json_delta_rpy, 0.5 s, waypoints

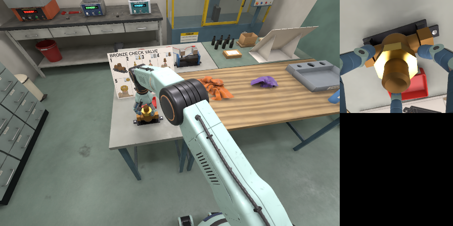R 600 278 894, -1 -1 -100, 69 73 -1, 67, tips 0 -42 147, 36 21 146, -36 21 146. Camera 48 202 1534, 63 -7 -77, -11 -99 0

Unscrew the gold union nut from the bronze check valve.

{"arm": {"position": {"x": 0.0, "y": 0.2, "z": -0.2}, "rotation": {"roll": 0.1, "pitch": -0.4, "yaw": -59.5}, "thumb": {"thumb_x": 0.0, "thumb_y": -0.2, "thumb_z": 0.0}, "index": {"index_x": 0.4, "index_y": 0.2, "index_z": 0.1}, "middle": {"middle_x": -0.7, "middle_y": 0.8, "middle_z": 0.0}}}
